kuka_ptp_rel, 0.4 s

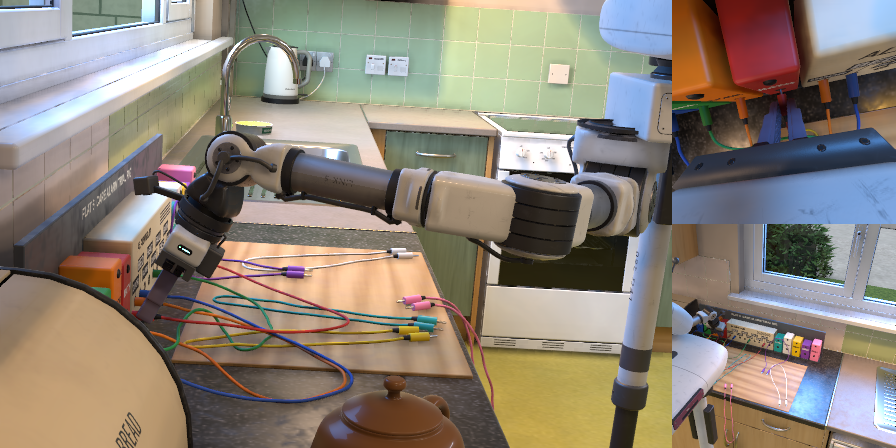R joints -64 94 86 84 96 69 -21, 881 211 61, 46 -1 -89, -2 -100 0, 10. Torso joints 631. Base. Camera 706 1407 456, -4 -97 -22, -100 3 7

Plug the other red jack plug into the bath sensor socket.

PTP_REL {A1 2.28, A2 -0.11, A3 0.14, A4 -3.49, A5 -0.25, A6 -0.12, A7 1.33}
GRIP(0.0)
SET_base({forward -0.3, left 0.0, turn_left 0.03})
